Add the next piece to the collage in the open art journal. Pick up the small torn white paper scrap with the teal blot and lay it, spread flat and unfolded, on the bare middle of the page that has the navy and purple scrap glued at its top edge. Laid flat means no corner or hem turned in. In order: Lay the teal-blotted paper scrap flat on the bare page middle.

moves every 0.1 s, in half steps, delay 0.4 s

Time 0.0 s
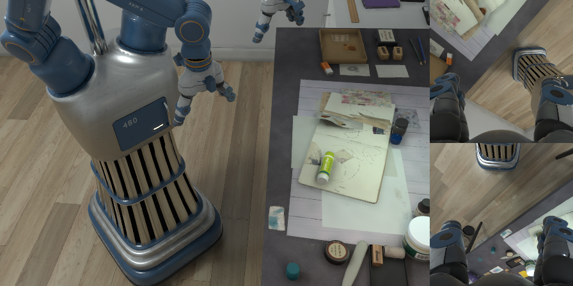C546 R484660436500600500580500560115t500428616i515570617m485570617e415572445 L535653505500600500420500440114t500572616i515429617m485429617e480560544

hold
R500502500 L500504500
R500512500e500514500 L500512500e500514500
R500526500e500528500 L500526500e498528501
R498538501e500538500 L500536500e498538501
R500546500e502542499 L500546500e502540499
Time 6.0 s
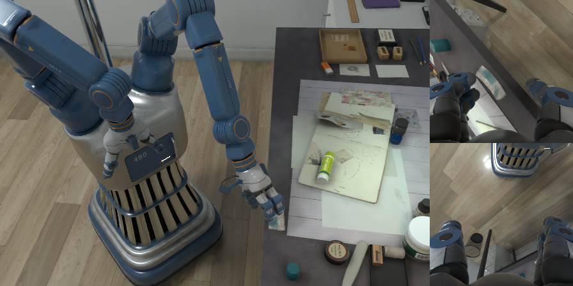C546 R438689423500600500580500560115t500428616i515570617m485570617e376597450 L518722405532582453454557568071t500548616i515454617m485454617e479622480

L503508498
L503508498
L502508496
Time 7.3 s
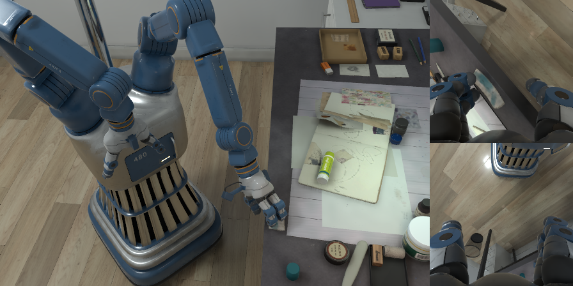C546 R438689423500600500580500560115t500428616i515570617m485570617e376597450 L519726403532582453454557568071t500548616i515454617m485454617e479625477

L498506501
L498506501
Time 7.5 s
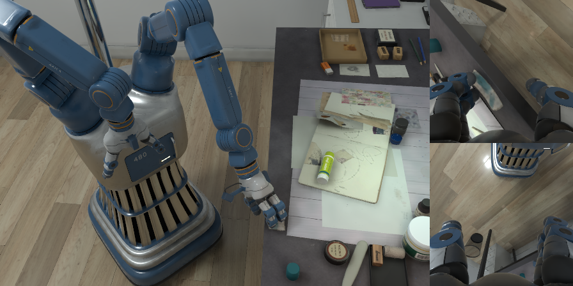C546 R438689423500600500580500560115t500428616i515570617m485570617e376597450 L519727403532582453454557568071t500548616i515454617m485454617e478626476

L500508500
L500510500
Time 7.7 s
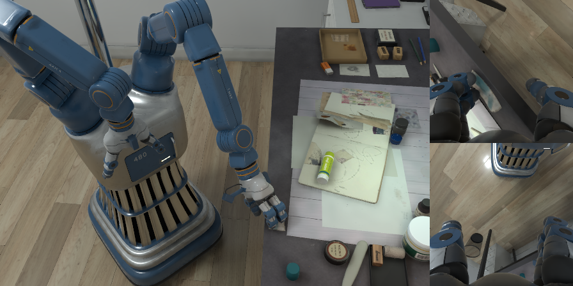C546 R438689423500600500580500560115t500428616i515570617m485570617e376597450 L519728403532582453454557568071t500548616i515454617m485454617e477627475

L498500501
L500498503
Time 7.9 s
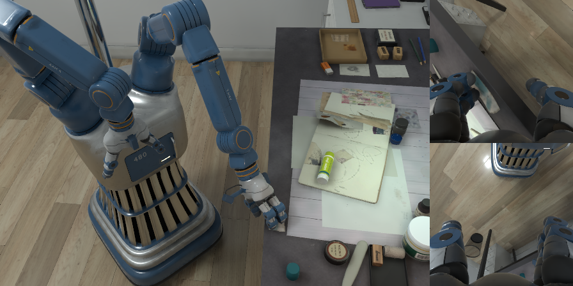C546 R438689423500600500580500560115t500428616i515570617m485570617e376597450 L519729403532582452454557568072t500548616i515454617m485454617e476627474

hold
hold
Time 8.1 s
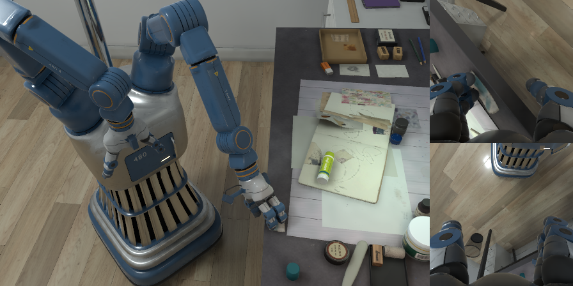C546 R438689423500600500580500560115t500428616i515570617m485570617e376597450 L519729403532582452454558568072t500548616i515453617m485453617e475627473

hold
hold
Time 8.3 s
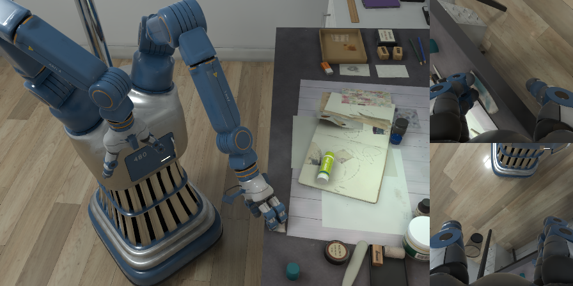C546 R438689423500600500580500560115t500428616i515570617m485570617e376597450 L519729403532582452454558568073t500548616i515453617m485453617e475627473

L493502497500484500500
L487504495500470500500
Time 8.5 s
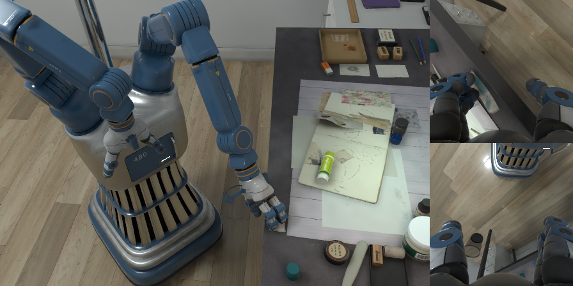C546 R438689423500600500580500560115t500428616i515570617m485570617e376597450 L519729403532582452454557568072t500548616i515453617m485453617e476627474

L484504492500464500500
L487504492500462500500m500502501
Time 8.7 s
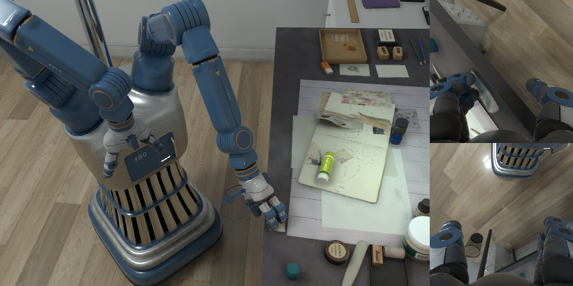C546 R438689423500600500580500560115t500428616i515570617m485570617e376597450 L519729403532582453454557568072t500548616i515453617m485453617e476627474

L489504491500462500500i500502501
L489502491503464500500
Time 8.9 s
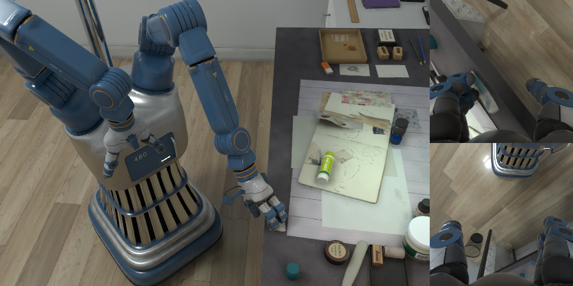C546 R438689423500600500580500560115t500428616i515570617m485570617e376597450 L518729403536582455449557564072t500548616i515453617m485453617e474627473

L489502491503464500500m500503500
L490504490500462500500
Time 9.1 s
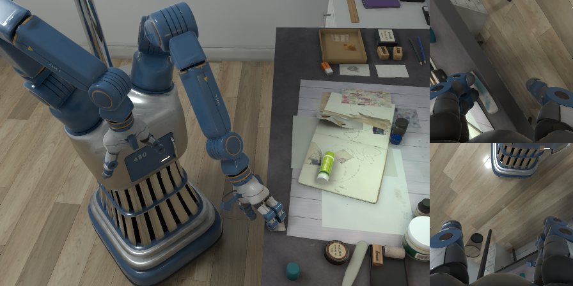C546 R438689423500600500580500560115t500428616i515570617m485570617e376597450 L517729402542582460441558556073t500548616i515453617m485452617e469628470

L490504490500462500500m500503500
L492504489501464502500i500502500
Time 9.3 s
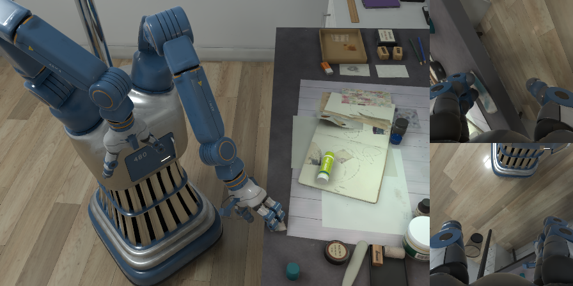C546 R438689423500600500580500560115t500428616i515570617m485570617e376597450 L516729400547581466434558547073t500548616i515453617m485452618e466630468

L492504489501464502500
L492504489501462502500
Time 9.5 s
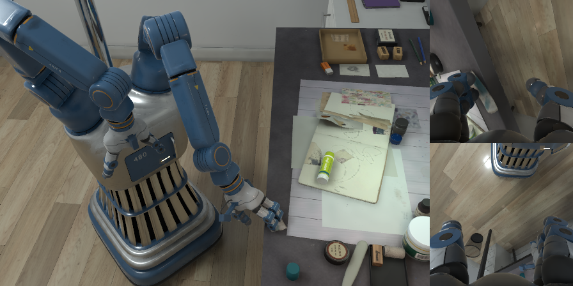C546 R438689423500600500580500560115t500428616i515570617m485570617e376597450 L515729399551582473428558538072t500548616i515453618m485453618e465631467

L494504487501462502500m500503500
L496504488501462502500m500504499
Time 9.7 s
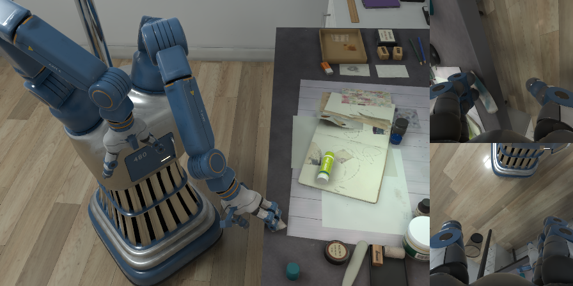C546 R438689423500600500580500560115t500428616i515570617m485570617e376597450 L514729398555581480423558527072t500548616i515453618m485453618e463634465

L499504488501464502500
L501504487500464500500i500502499
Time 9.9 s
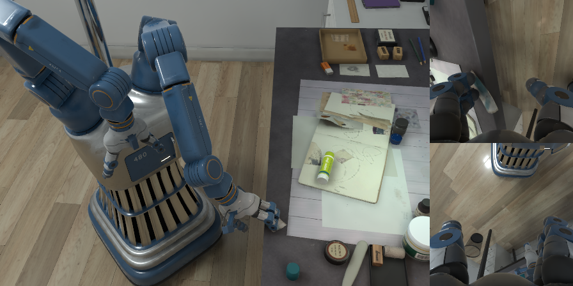C546 R438689423500600500580500560115t500428616i515570617m485570617e376597450 L513729397557582488420558517072t500548616i515453618m485453618e463638463

L501504487500462500500
L502504489501464502500
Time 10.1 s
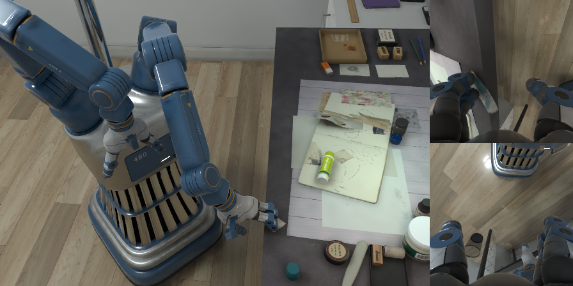C546 R438689423500600500580500560115t500428616i515570617m485570617e376597450 L512729395558582496418558505072t500548616i515453618m485453618e462642461

L501506494501478502500
hold
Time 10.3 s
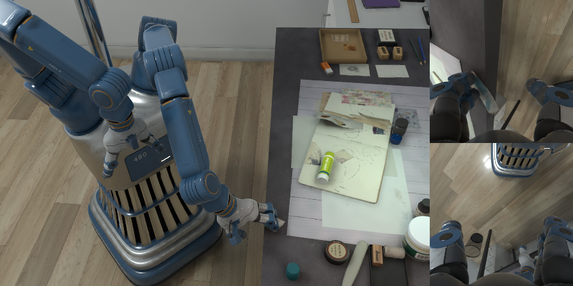C546 R438689423500600500580500560115t500428616i515570617m485570617e376597450 L512729394558582504419558494071t500548616i515454618m485454617e462648458

Li500501501m500502500
hold
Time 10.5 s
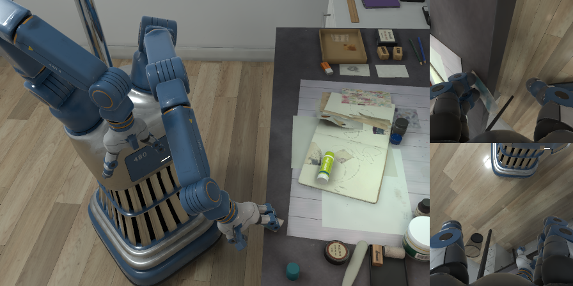C546 R438689423500600500580500560115t500428616i515570617m485570617e376597450 L512729392557581512420558483071t500548616i515454617m485454617e463656456

hold
Lm500502501e512500504
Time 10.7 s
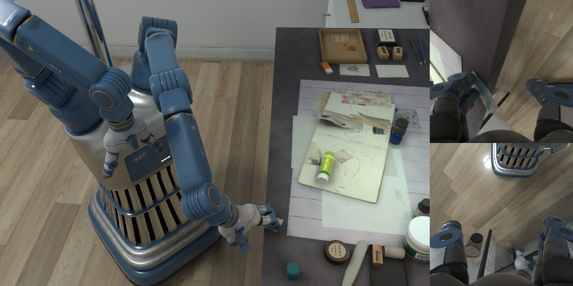C546 R438689423500600500580500560115t500428616i515570617m485570617e376597450 L513729391556581516422558478071t500548616i515454617m485454617e463664455

hold
Le521502505
hold
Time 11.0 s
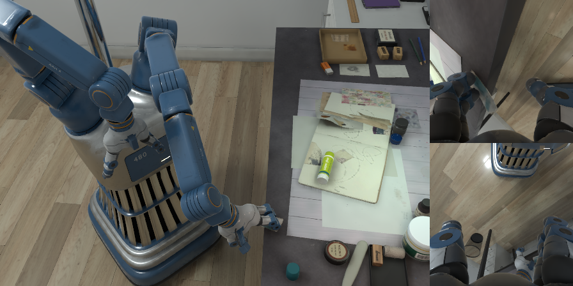C546 R438689423500600500580500560115t500428616i515570617m485570617e376597450 L512729391556581516422558478072t500548616i516453617m485454617e463664455

Le525504507
Lm499503500
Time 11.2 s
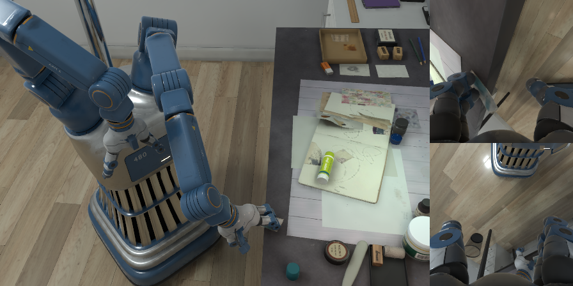C546 R438689423500600500580500560115t500428616i515570617m485570617e376597450 L512729391556581516422558478072t500548616i516453617m485453617e464664455

L504504499
L506504501i499502500
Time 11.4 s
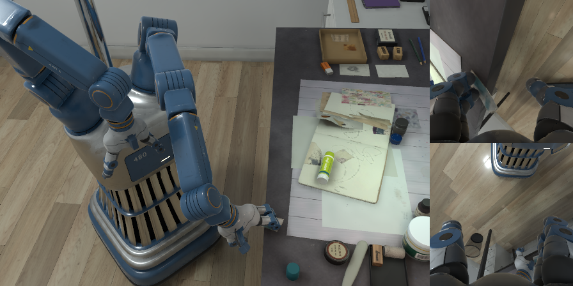C546 R438689423500600500580500560115t500428616i515570617m485570617e376597450 L512729391556581516422558478072t500548616i516453618m485453618e466664456

L506504501
L506502501i500502500
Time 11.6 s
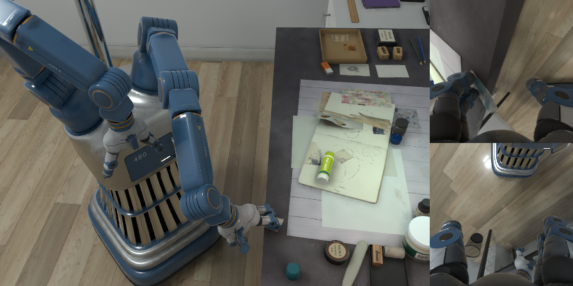C546 R438689423500600500580500560115t500428616i515570617m485570617e376597450 L512729392556581516422558478072t500548616i516453618m485453618e468664456

L504488499
L503476500500504500500
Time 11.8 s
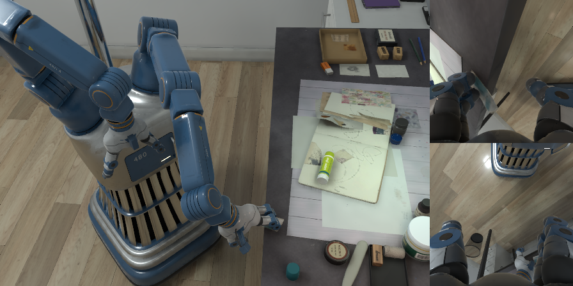C546 R438689423500600500580500560115t500428616i515570617m485570617e376597450 L513729391556581516422558478072t500548616i515453618m484454617e469665456

L500480507500514493500i501500500m501500500e513444511
L496492512502524486500i500499500m501499500e507432517
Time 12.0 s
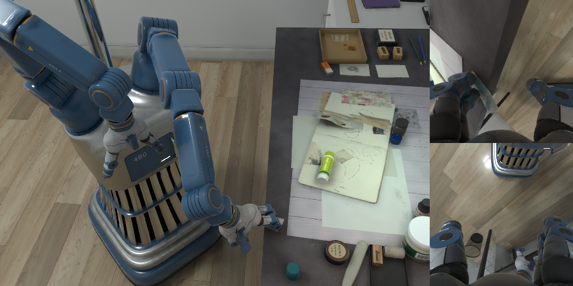C546 R438689423500600500580500560115t500428616i515570617m485570617e376597450 L513729391556581516422558478071t500548616i515454617m484454617e469665456

L498498514503530483500m500498500
L498500514502532482500i500499500
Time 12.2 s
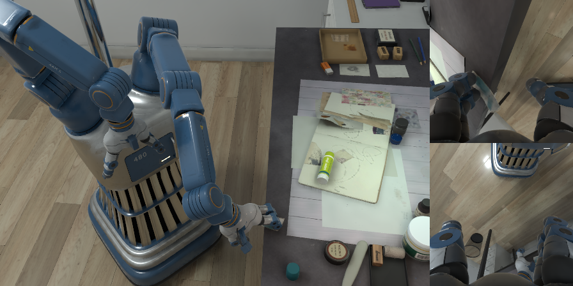C546 R438689423500600500580500560115t500428616i515570617m485570617e376597450 L514727391556582516421558478070t500548616i515455618m484455618e469665456

L498500514500532483500
L499498513500530483500
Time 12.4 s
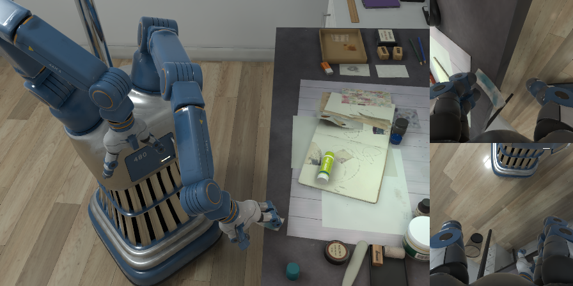C546 R438689423500600500580500560115t500428616i515570617m485570617e376597450 L513726392560579512422561484070t500548616i515455618m485455618e470659458

L501498512498530484500
L501498512497530482500
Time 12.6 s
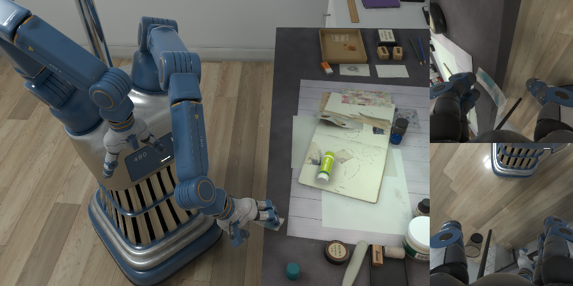C546 R438689423500600500580500560115t500428616i515570617m485570617e376597450 L513726394566575506425566494071t500548616i515454618m485455618e470652459

L501498512497530482500
L503500510496530483500
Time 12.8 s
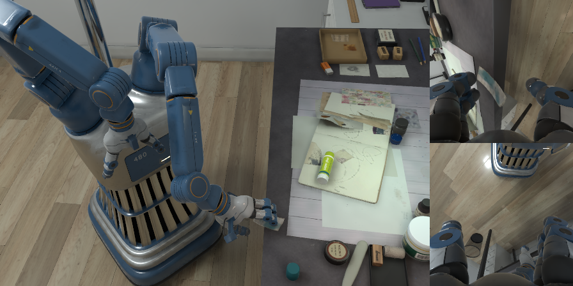C546 R438689423500600500580500560115t500428616i515570617m485570617e376597450 L513726395571570497430571502071t500548616i515454618m485454618e468646461

L504498509494530485500e489478508
L503498510495528486500e496484508
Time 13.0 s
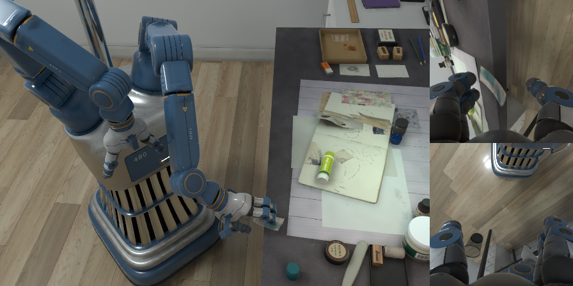C546 R438689423500600500580500560115t500428616i515570617m485570617e376597450 L513726396575566488435575510071t500548616i515454618m485454618e466642462

L502498506497516492500
L498500501
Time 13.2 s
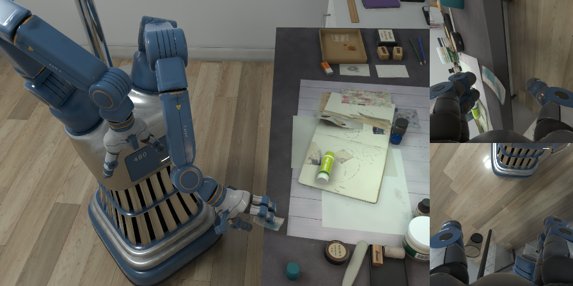C546 R438689423500600500580500560115t500428616i515570617m485570617e376597450 L513726398577560479442580516071t500548616i515454618m485454618e464639463

L499500498499500498500
L500500500
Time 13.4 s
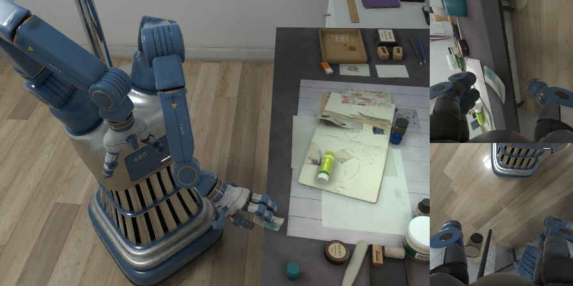C546 R438689423500600500580500560115t500428616i515570617m485570617e376597450 L514726399577555469449583520071t500548616i515454618m485454618e462636463

hold
hold
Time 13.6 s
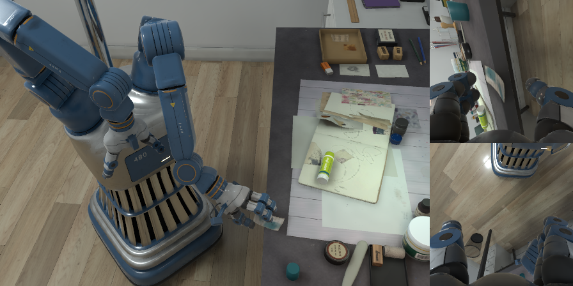C546 R438689423500600500580500560115t500428616i515570617m485570617e376597450 L514726399577553465451585522071t500548616i515454618m485454618e462635464

Li500501500m500501500
L501498502t500494500i500506500m500506500
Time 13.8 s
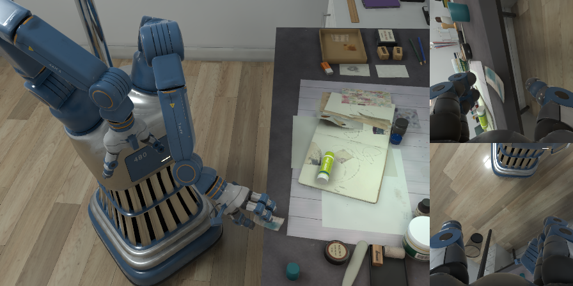C546 R438689423500600500580500560115t500428616i515570617m485570617e375597450 L514726399577553465452585522071t500548616i515454618m485454618e462635464

L503496500t500488500i500512500m500512500
L504496499500502500500t500488500i500512500m500512500
L504496499t500488500i500512500m500512500
L506496501t500488500i500513500m500513500
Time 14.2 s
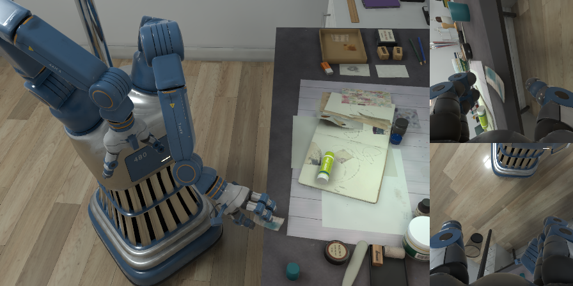C546 R438689423500600500580500560115t500428616i515570617m485570617e375597450 L514726399577553465452585522071t500548616i515454618m485454618e461635464

L503494500t500487500i500513500m500513500
L498492501498500497500t500487500i500513500m500513500
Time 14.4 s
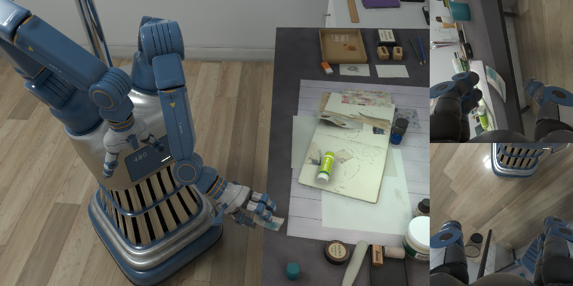C546 R438689423500600500580500560115t500428616i515570617m485570617e375597450 L514725399577553465452585522058t500541616i515461618m485460618e462635464

L496490501497500492500t500487499i500514499m500514499
L495488503496500491500t500497499i500503499m500503499
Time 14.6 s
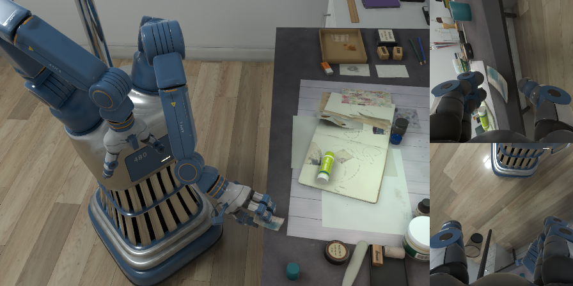C546 R438689423500600500580500560115t500428616i515570617m485570617e375597450 L515725399577553464452585522045t500535616i515467618m485467618e462635464

L497486502495500489500t500495498i500505498m500505498
L498486501494500487500t500495500i500505500m500505500
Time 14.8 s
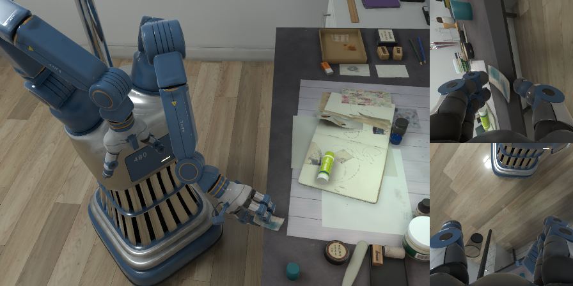C546 R438689423500600500580500560115t500428616i515570617m485570617e375597450 L515724399577553464452585522030t500527616i515474618m485474618e462634464

L498488501494500487500t500498499i500502499m500502499
L502488499495500489500t500497499i500503499m500503499
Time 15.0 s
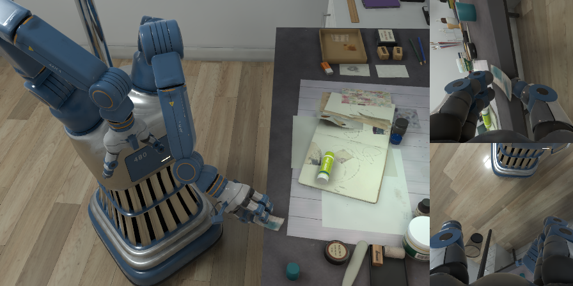C546 R438689423500600500580500560115t500428616i515570617m485570617e375597450 L515723399579549464455587521017t500520616i515481618m485481618e461634464

L503490498496500491500t500499501i500501500m500501500
L502494499t500499500i500502500m500502500
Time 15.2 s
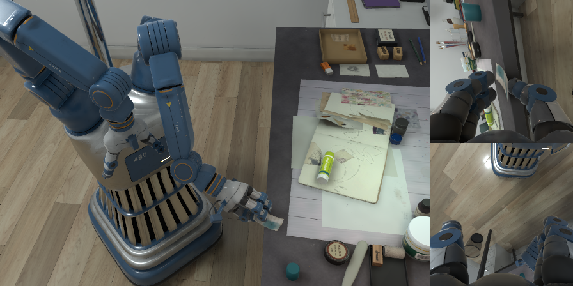C546 R438689423500600500580500560115t500428616i515570617m485570617e375597450 L514722399581545462459589519014t500519615i515482617m485482617e460634464

Lt500498499i500503499m500502499
Lt500500501i500499500m501500500
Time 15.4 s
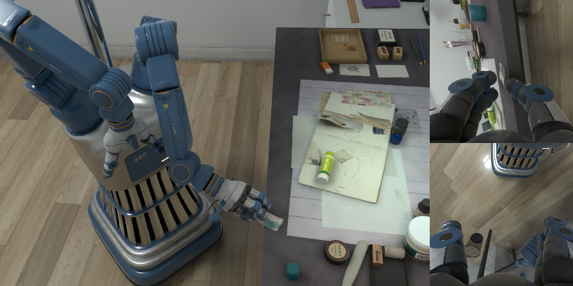C546 R438689423500600500580500560115t500428616i515570617m485570617e375597450 L514721399583541461463591517010t500517615i515484617m485484617e458635463

Lt500498499i500501499m500501499
Lt500498500i500502500m500502500
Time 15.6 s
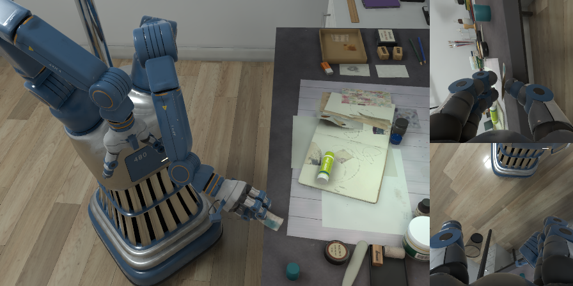C546 R438689423500600500580500560115t500428616i515570617m485570617e375597450 L515720399584538461466593516009t500516615i515485617m485485617e458635463

Lt500498500i500502500
Lt500498500i500502500
Lt500498500i500502500m500502500
Lt500497499
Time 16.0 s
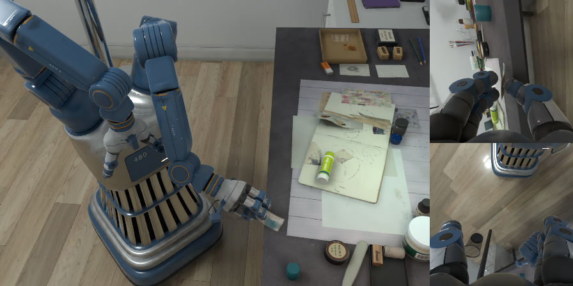C546 R438689423500600500580500560115t500428616i515570617m485570617e375597450 L515720399584538461466593516005t500514615i515486616m485486616e457635463

Lt500497499i500502500m500502500
Lt500497499i500501500
Lt500497498
Lt500496498
hold
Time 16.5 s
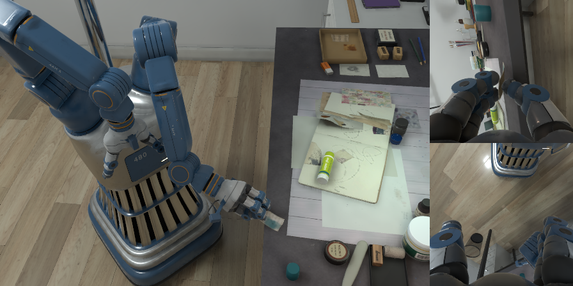C546 R438689423500600500580500560115t500428616i515570617m485570617e375597450 L515720399584538461466593516001t500512615i515488617m485488617e457635463

Lm500500501
hold
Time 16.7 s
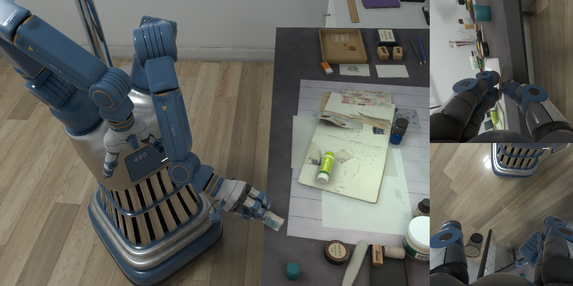C546 R438689423500600500580500560115t500428616i515570617m485570617e375597450 L515720399584538461466593516000t500510614i515489617m485489617e457635463

Lm500499501
L500498500m500498501
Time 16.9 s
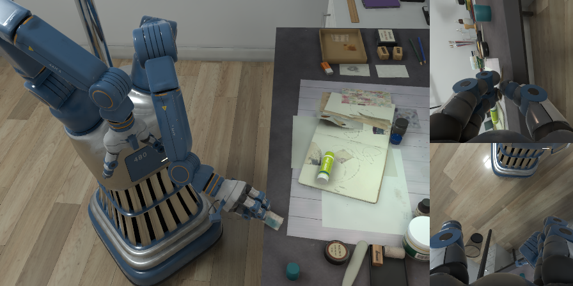C546 R438689423500600500580500560115t500428616i515570617m485570617e375597450 L515720399584538461466593516000t500508613i515489617m485489617e457635463

L501492502
L503486500
L507478500
L509470499
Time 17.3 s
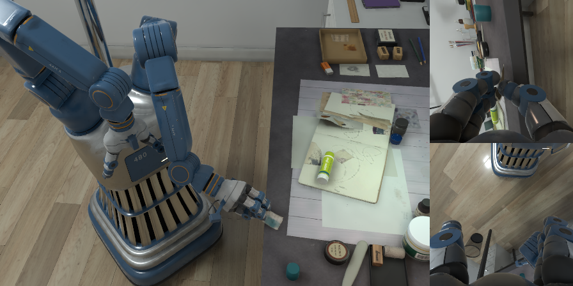C546 R438689423500600500580500560115t500428616i515570617m485570617e375597450 L515720399584538461466593516000t500507613i515489617m485489618e457635463

L516466498
L520464498
